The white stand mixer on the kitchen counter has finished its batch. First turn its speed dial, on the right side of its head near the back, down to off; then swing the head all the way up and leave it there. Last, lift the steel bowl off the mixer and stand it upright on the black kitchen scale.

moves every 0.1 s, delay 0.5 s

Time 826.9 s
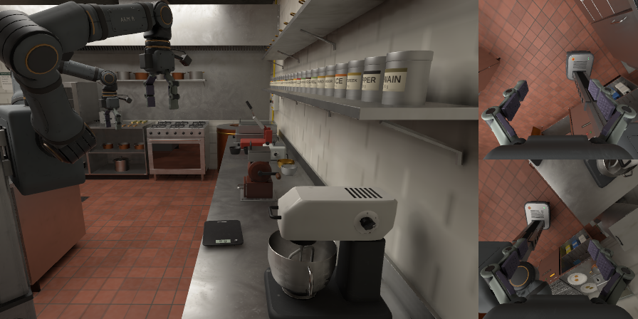C515 R447517452500600500570500429106e405485387 L352552595500600500570500429106e285478552

R499499499 L499499499
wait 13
R510501498500497499495
R524502497500494498487
R541505496500491497500
R553507494500489496481
R560509491500487495500
R562510487500487495486
R561512483500487494500
R559513480501487494486
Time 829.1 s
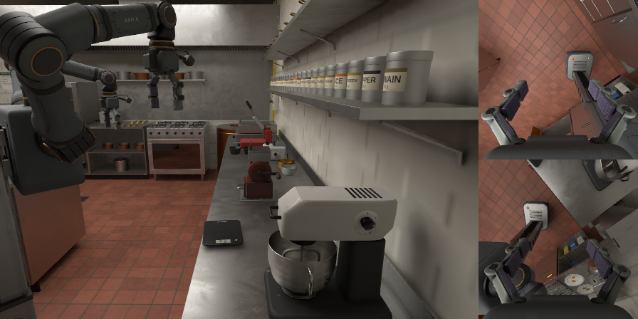C515 R454518451501600500574499433094e410486387 L351552595500600500570500429106e285478552

R557514477501487494500
R556515475501488494487
R552515473501489494500
R547515473501490495493
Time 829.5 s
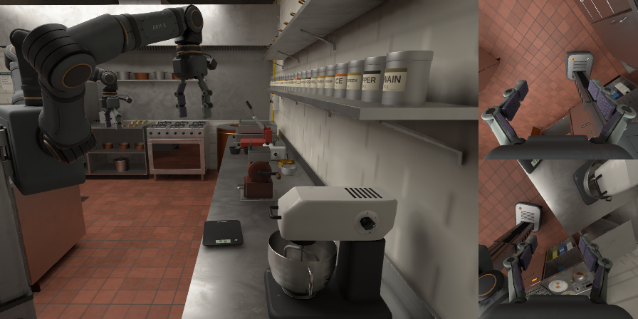C515 R475521447506600501583496444073e422492388 L352552595500600500570500429106e285478552

R537512476501491496500
R527510481500493496500
R515505488
hold
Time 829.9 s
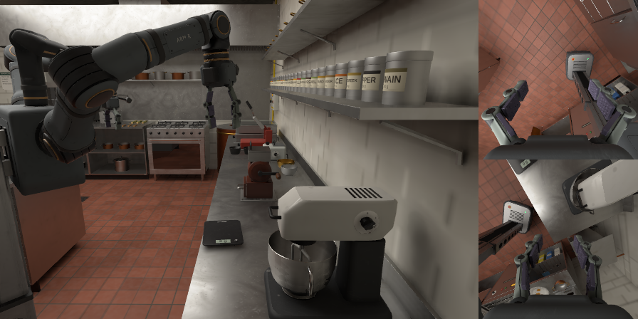C515 R494527439511599504590492457055e431501387 L352552595500600500570500429106e284478552

hold
hold
R498499500
hold
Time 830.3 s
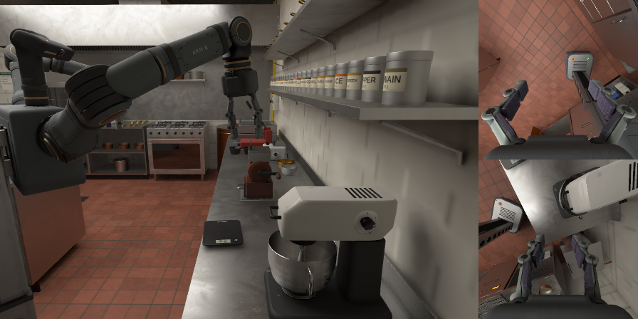C515 R505531432514599507593490465052e435507387 L352552595500600500570500429106e285478552

hold
R498499499
R497498499
R496498499
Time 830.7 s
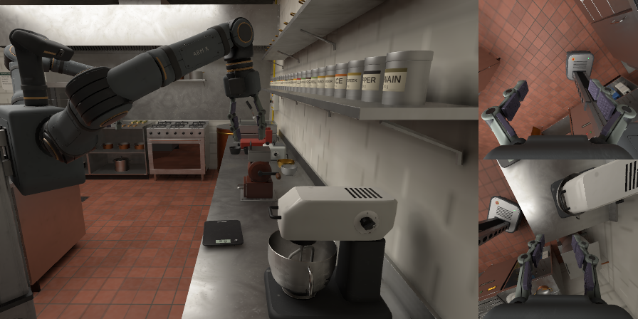C515 R506531432515599506593488465052e435507387 L352552595500600500570500429106e285478552

hold
hold
hold
hold
